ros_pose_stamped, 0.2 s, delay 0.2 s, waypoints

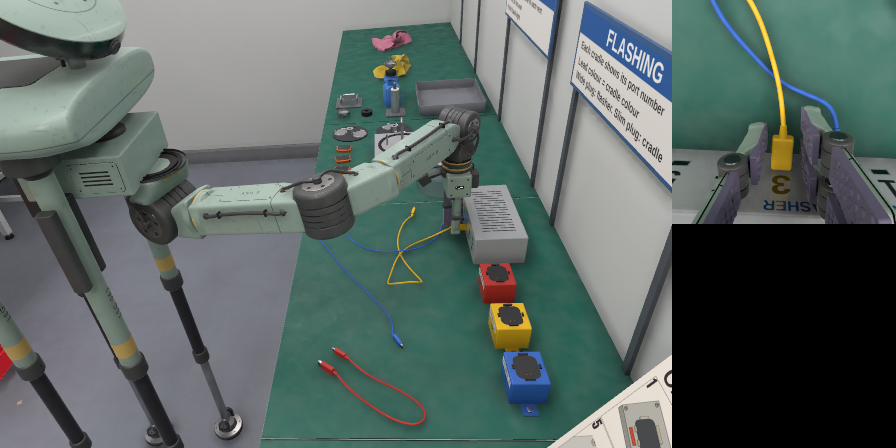R 832 127 838, 0 0 -100, -2 100 0, 25. Base. Camera 653 -841 1525, -8 82 -57, 99 4 -9
pose: {position: {x: 0.8322, y: 0.1266, z: 0.8378}, orientation: {x: -0.009, y: 1.000, z: -0.001, w: 0.002}}
gripper: {position: 0.0250}
base: {forward: 0.0000, left: 0.0000, turn_left: 0.000}

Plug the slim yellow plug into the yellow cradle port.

pose: {position: {x: 0.8283, y: 0.1265, z: 0.8477}, orientation: {x: -0.017, y: 1.000, z: -0.001, w: 0.000}}
base: {forward: -0.0005, left: 0.0002, turn_left: 0.000}
